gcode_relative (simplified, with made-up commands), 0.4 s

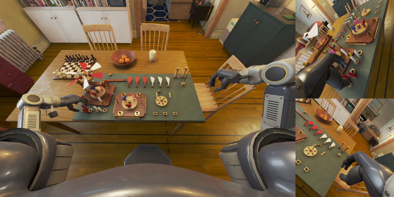R 414 -337 318, 0 0 -100, 99 17 0, 17, tips 15 31 125, 24 63 125, 6 63 125, -10 40 66, -21 39 60. L 400 447 117, 0 0 -100, -76 65 0, 37, tips 15 -21 124, 24 -73 125, 7 -73 126, -10 -40 66, -21 -39 59. Base. Head 0 58. Camera 101 0 712, 53 0 -85, 0 -100 0

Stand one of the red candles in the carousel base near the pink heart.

T1 G91 G1 X0.0 Y0.0 Z0.0 A0.0 B0.0 C0.0 S16.9
T2 G91 G1 X2.4 Y1.3 Z-22.9 A0.0 B0.0 C0.0 S25.3
T2 M100 (thumb) -0.1 -5.7 0.0
T2 M100 (index) 0.0 5.8 0.0
T2 M100 (middle) 0.0 7.0 0.1
